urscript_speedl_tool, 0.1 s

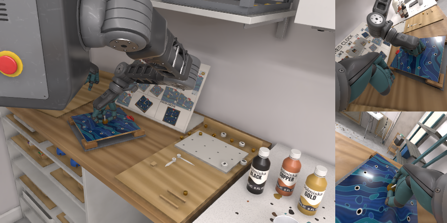R -223 591 1045, 0 100 0, -84 0 -54, 11, tips 17 28 107, 18 65 108, 6 43 74, -10 40 66. L -313 498 1183, 0 100 0, -99 0 12, 0, tips 21 -44 80, 17 -48 124, 7 -44 74, -10 -40 66. Base. Camera 1522, 3 45 89, 100 -6 0

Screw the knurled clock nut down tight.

speedl(in_tool([0.000, 0.000, 0.000, 0.00, 0.00, 0.00]), a=5) # right
rq_move(228) # right
set_thumb([0.000, 0.000, 0.000]) # right
set_index([-0.001, -0.001, -0.011]) # right
set_middle([0.000, 0.000, 0.000]) # right
set_ring([0.000, 0.000, 0.000]) # right
speedl(in_tool([0.000, 0.000, 0.000, 0.00, 0.00, 0.00]), a=5) # left
rq_move(255) # left
set_thumb([0.000, 0.000, 0.000]) # left
set_index([0.000, 0.000, 0.000]) # left
set_middle([0.000, 0.000, 0.000]) # left
set_ring([0.000, 0.000, 0.000]) # left
set_base([0.000, 0.000, 0.00])
